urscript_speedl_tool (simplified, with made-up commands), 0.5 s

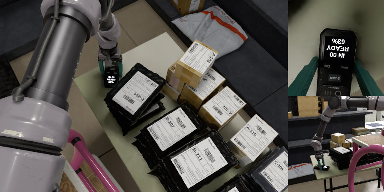R -116 885 542, 0 99 -15, -100 0 2, 64. Camera 901, 2 90 44, 100 -2 0

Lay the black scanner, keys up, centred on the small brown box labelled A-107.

speedl(in_tool([0.014, 0.002, -0.101, 0.00, 0.00, 0.00]), a=5)
rq_move(84)
